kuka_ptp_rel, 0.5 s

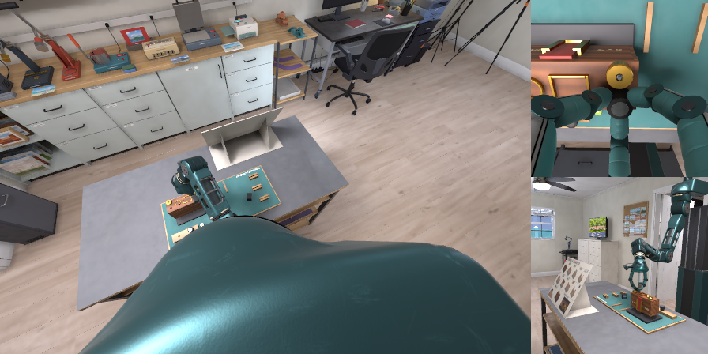R joints -12 18 95 31 -87 132, 496 145 145, 1 0 -100, -42 -91 0, 18, tips 0 -17 152, 15 9 152, -15 9 152. Torso joints 841. Base. Camera 92 -23 858, 46 -18 -87, -35 -94 0

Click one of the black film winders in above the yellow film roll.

PTP_REL {A1 0.00, A2 -0.02, A3 0.30, A4 0.00, A5 -0.21, A6 0.13}
GRIP(28.2)
SET_thumb({thumb_x 0.0, thumb_y -15.4, thumb_z 4.5})
SET_index({index_x 17.2, index_y 10.3, index_z 6.2})
SET_middle({middle_x -18.2, middle_y 10.3, middle_z 6.1})
